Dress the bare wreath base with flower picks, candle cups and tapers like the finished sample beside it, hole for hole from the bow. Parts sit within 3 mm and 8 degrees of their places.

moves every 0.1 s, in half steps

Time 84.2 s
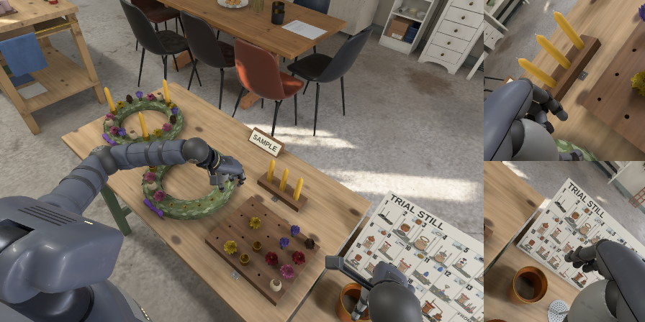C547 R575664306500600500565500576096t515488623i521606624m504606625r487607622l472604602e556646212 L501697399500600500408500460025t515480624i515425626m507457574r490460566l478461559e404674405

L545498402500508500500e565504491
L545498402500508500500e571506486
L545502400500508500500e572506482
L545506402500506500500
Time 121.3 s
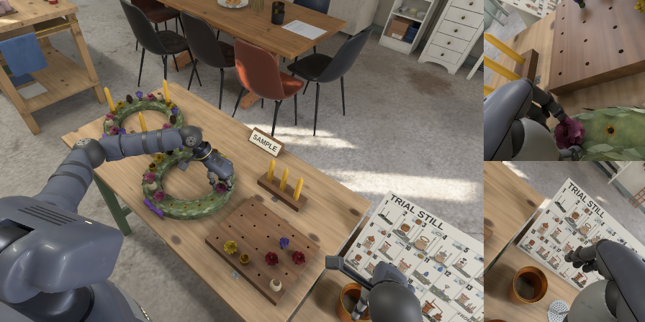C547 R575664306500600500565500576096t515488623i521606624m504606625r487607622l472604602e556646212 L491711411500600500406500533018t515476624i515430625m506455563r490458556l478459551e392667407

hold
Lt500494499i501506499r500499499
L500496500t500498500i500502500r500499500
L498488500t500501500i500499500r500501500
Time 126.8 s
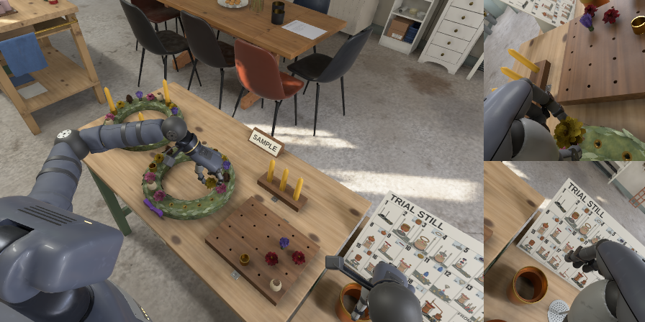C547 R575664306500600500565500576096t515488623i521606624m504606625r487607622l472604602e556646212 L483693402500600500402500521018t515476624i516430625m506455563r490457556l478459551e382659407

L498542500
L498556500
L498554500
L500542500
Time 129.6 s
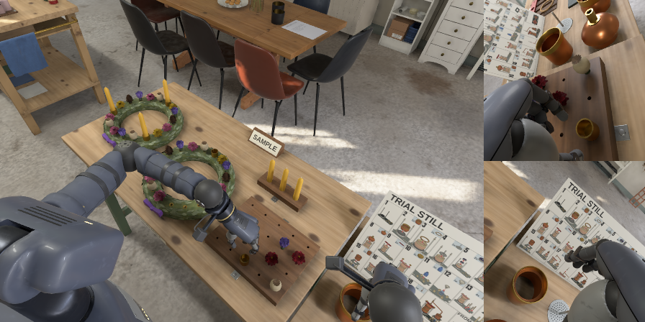C547 R576664305500600500565500576096t515488623i521606624m504606625r487607622l472604602e556646212 L510702349500600500405500533025t515481624i515426625m506456574r490460566l478460559e422666404

L513556474t500497500i500503500
L503544494500500500500t500496500i500504500r500500499l501500500
L500530500t500497500i500502500r499500500
L498514500t500496499i500503499r500500499
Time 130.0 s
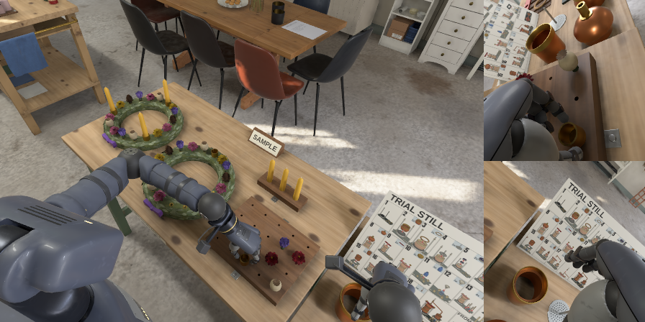C547 R575664306500600500565500576096t515488623i521606624m504606625r487607622l472604602e556646212 L511712346500600500406500533020t515478624i515429625m507456574r490460566l479461559e424672402

Lt499500500i499500500r500500501
Lt500501500l500500501
hold
Lt500497500i500504500
Lt500496500i500505500r500500499
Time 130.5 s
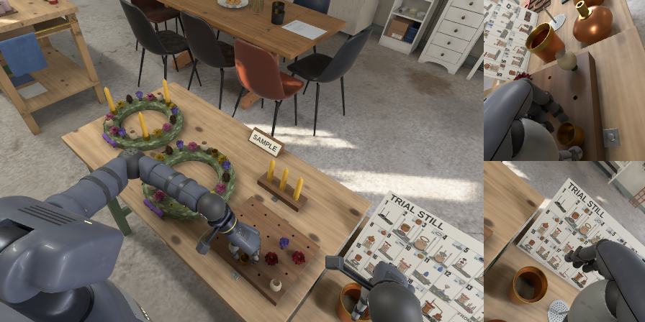C547 R575664306500600500565500576096t515488623i521606624m504606625r487607622l472604602e556646212 L511712346500600500406500533018t515476624i515430625m507456574r490460567l479461560e424672402

Lt500496500i500505500
L500500500t500496500i500505500
Lt500501500i500501500
Lt500497499i501505499l500500499
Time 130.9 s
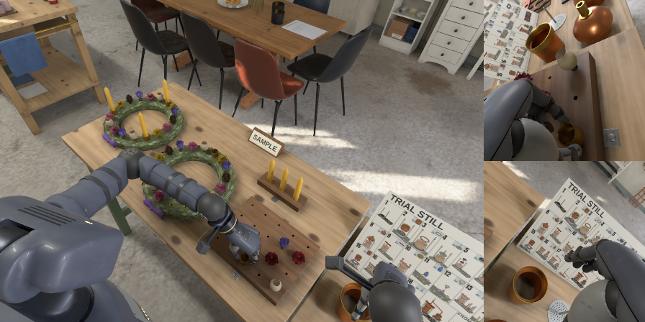C547 R575664306500600500565500576096t515488623i521606624m504606625r487607622l472604602e556646212 L511712346500600500406500533015t515475624i515433626m507456574r490460566l479461560e424672402

Lt500492498i501509497m500500497r500500497l500500497
Ll501500497
L500498500t501492498m500500497r500500497
L500488500t501491498m500500497r500500497l501499498
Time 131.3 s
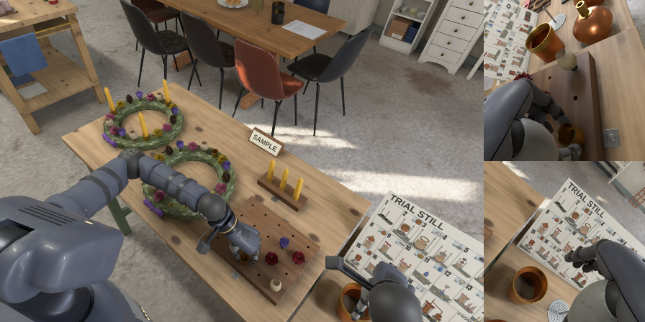C547 R575664306500600500565500576096t515488623i521606624m504606625r487607622l472604602e556646212 L511712346500600500406500533013t515474624i515435625m507456571r490460563l479460557e424672402

L500474500i501507499m500500497l500500498
L500456500m500500497r500500497l500500498
L498442502i501508498m500500497r500500497l500500498
L488426517
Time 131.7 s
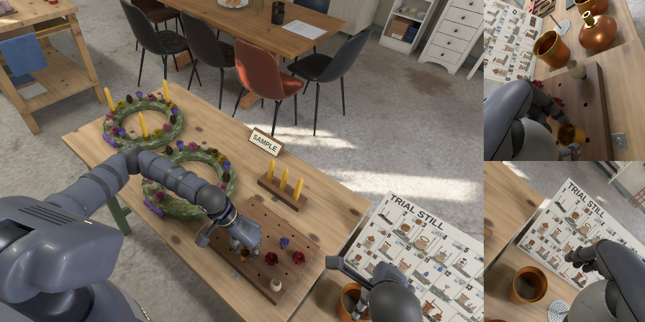C547 R576664306500600500565500576096t515488623i521606624m504606625r487607622l472604602e556646212 L511702346500600500406500533013t515473624i515434625m507456567r490460559l479460554e425668402

L472418535t500493499m500500497r500499497l500499498
L452434560e438458525
L438460577
L431482588t500492498m500499498r499499499l500499498
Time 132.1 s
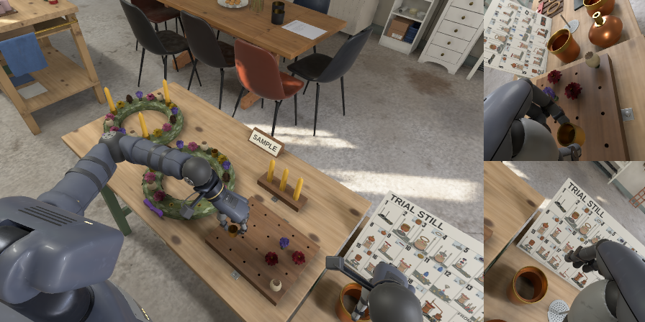C547 R575664306500600500565500576096t515488623i521606624m504606625r487607622l472604602e556646212 L500690360500600500406500533013t515474624i515435625m507456564r490459557l478459552e413660407

L430494590
L432500590
L432500590r500498499
L432502590
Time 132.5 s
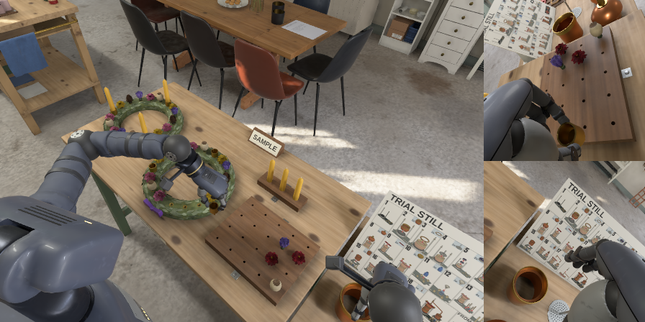C547 R576664306500600500565500576096t515488623i521606624m504606625r487607622l472604602e556646212 L486690379500600500406500533014t515473624i515435625m507455563r490458556l478458551e391660408

L431506588
L440516577e428492486
L451522564
L470524540
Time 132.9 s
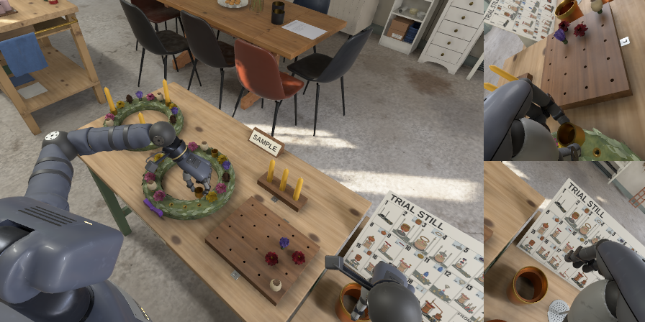C547 R575664306500600500566500576096t515488623i521606624m504606625r487607622l472604602e556646212 L473693394500600500406500533014t515473624i515435625m507455563r490457556l478458551e375659405

L486522520
L497514506
hold
hold
hold
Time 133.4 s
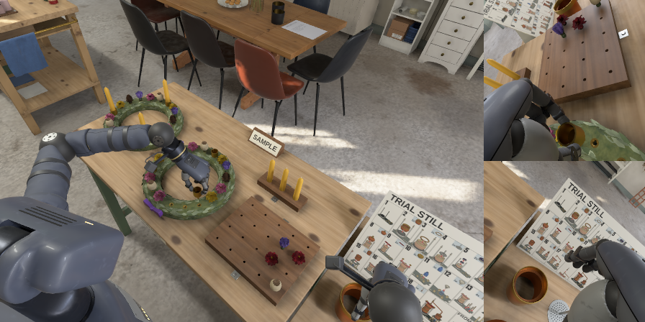C547 R575664306500600500565500576096t515488623i521606624m504606625r487607622l472604602e556646212 L473696396500600500406500533014t515473624i515435625m507455563r490457556l478458551e373660404

L500508498
L502518498
L502534498
L500542498
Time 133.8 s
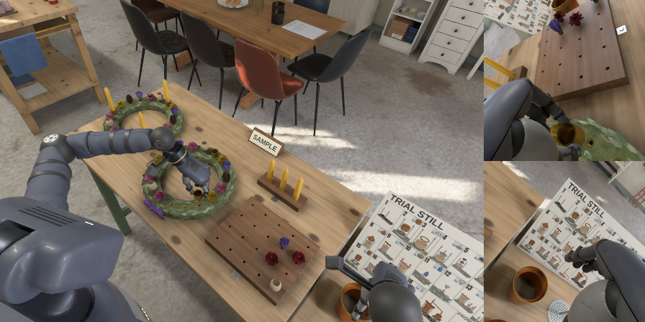C547 R575664306500600500565500576096t515488623i521606624m504606625r487607622l472604602e556646212 L473701395500600500406500533014t515473624i515435625m507455563r490457556l478458551e373661404

L500540500
L500532500
L500528500
L500524500
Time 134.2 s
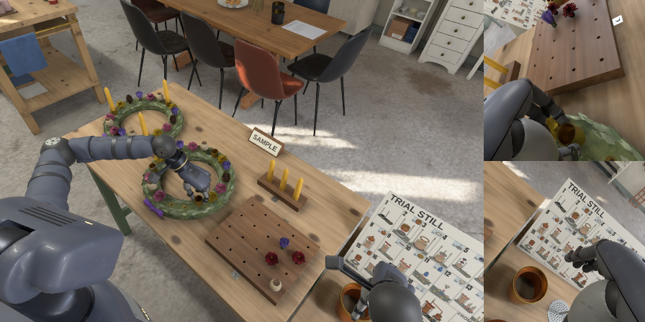C547 R575664306500600500565500576096t515488623i521606624m504606625r487607622l472604602e556646212 L473708396500600500406500533014t515473624i515435625m507455563r490457556l478458551e372664403

L500522500
L500518500
hold
L500502500
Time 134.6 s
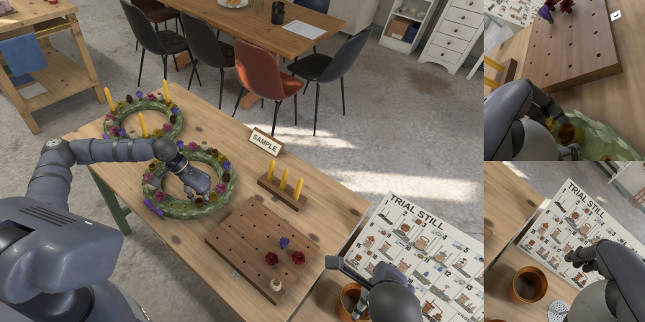C547 R575664306500600500565500576096t515488623i521606624m504606625r487607622l472604602e556646212 L473711396500600500406500533014t515473624i515434625m507455563r490457556l478458551e372665403

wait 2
Lt500496499i500504499
L500498500t500501500i500501500
L500488500t500502500i500499500
L500476498t500503500i500497500
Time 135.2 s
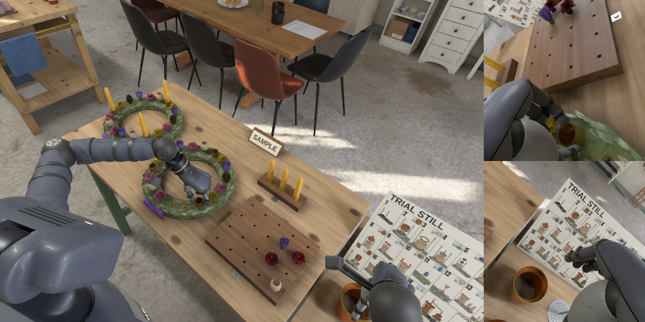C547 R575664306500600500565500576096t515488623i521606624m504606625r487607622l472604602e556646212 L473710396500600500406500533016t515475624i515434625m507455563r490457556l478458551e372665403

L505458491500502500500t500503500i500496500
L516444480t500506500i500492500m500501503r500501502l500501501
L537448456500502500500m500501507r500503503l501502505
L557460435500504500500m500502507r500501505l500501504e565488519
